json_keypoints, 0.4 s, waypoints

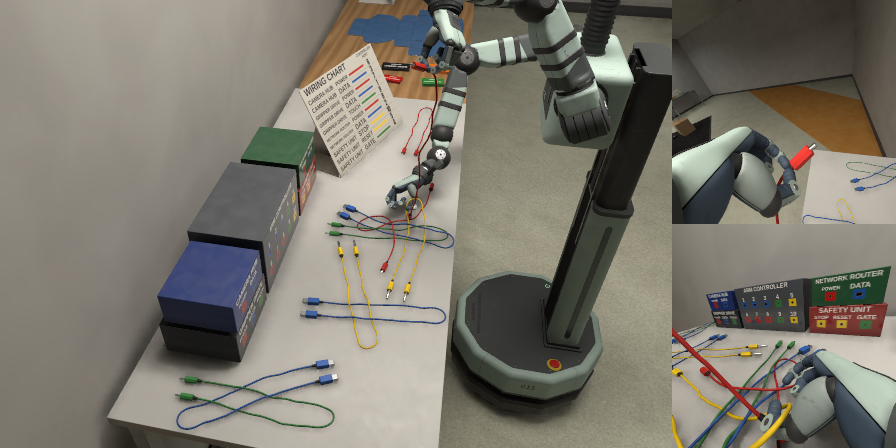R 481 202 839, -6 82 -57, 100 8 0, 14, tips 14 20 91, 14 58 92, 5 37 62, -8 34 56. L 432 466 1390, 39 36 -85, 68 -73 0, 0, tips 14 -30 91, 16 -43 92, 5 -37 53, -8 -36 47. Base. Camera 381 1477 1867, 17 -74 -65, -98 -21 -1
{"right": {"points": [488.0, 103.4, 907.5, 463.5, 200.7, 839.4, 497.7, 203.3, 839.5], "thumb": [14.1, 20.4, 90.5], "index": [14.3, 58.0, 91.9], "middle": [5.3, 36.6, 62.0], "ring": [-8.3, 33.7, 55.9]}, "left": {"points": [385.7, 423.3, 1492.4, 438.8, 459.0, 1390.5, 425.2, 473.7, 1390.5], "thumb": [14.1, -29.9, 90.6], "index": [15.9, -43.2, 91.8], "middle": [5.4, -37.4, 53.1], "ring": [-8.5, -36.1, 47.4]}, "base": [0.0, 0.0, 0.000]}

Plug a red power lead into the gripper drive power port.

{"right": {"points": [487.8, 103.6, 907.5, 463.4, 200.8, 839.4, 497.5, 203.4, 839.5], "thumb": [14.1, 20.5, 90.5], "index": [14.1, 58.3, 92.4], "middle": [5.6, 36.3, 62.6], "ring": [-8.3, 33.9, 56.2]}, "left": {"points": [385.6, 423.3, 1492.4, 438.8, 458.9, 1390.5, 425.0, 474.0, 1390.6], "thumb": [15.2, -35.4, 87.7], "index": [17.4, -38.2, 88.9], "middle": [5.4, -37.4, 53.2], "ring": [-8.5, -36.0, 47.5]}, "base": [0.0, -0.2, 0.000]}
